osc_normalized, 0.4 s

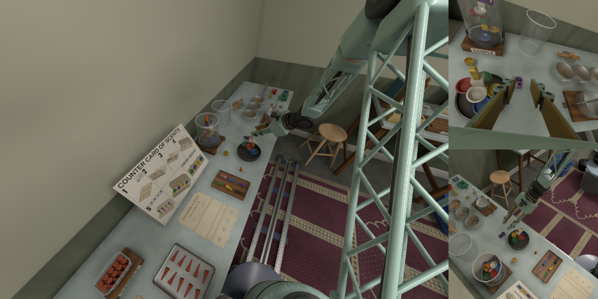R 811 372 118, 25 66 -71, 97 -17 19, 43. Base. Camera 50 244 781, 59 28 -76, 43 -90 0

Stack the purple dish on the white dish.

[0.059, 0.077, -0.148, 0.253, 0.213, 0.137, 0.51, 0.000, 0.000, 0.000]
